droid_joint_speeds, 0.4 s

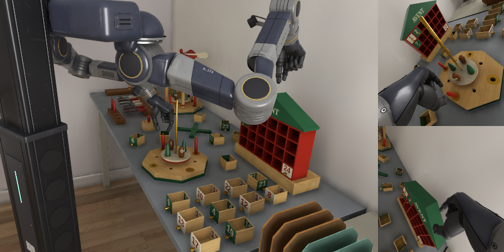R joints 75 82 -49 87 75 -93 3, 483 -451 372, 0 0 -100, 100 0 0, 22, tips 15 21 124, 15 73 126, 7 43 74, -10 40 66, -21 39 59. L joints 30 66 -100 111 48 -55 28, 375 -42 122, -1 -1 -100, -50 86 0, 13, tips 15 -27 124, 15 -67 125, 6 -43 73, -10 -40 65, -22 -39 59. Torso joints 580. Base. Camera -473 -745 568, 77 52 -37, 57 -82 4

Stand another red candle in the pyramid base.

[0.00, 0.00, 0.00, 0.00, 0.00, 0.00, 0.00, 0.77, 0.000, 0.000, 0.000, 0.000, 0.000, 0.000, 0.000, 0.000, 0.000, 0.000, 0.000, 0.000, 0.000, 0.000, 0.000, 0.38, 0.09, 0.11, 0.24, 0.00, -0.21, 0.22, 0.81, 0.000, 0.005, 0.000, 0.000, -0.004, 0.000, 0.000, 0.000, 0.000, 0.000, 0.000, 0.002, 0.000, 0.000, 0.000, -0.001, 0.000, 0.000, 0.000]
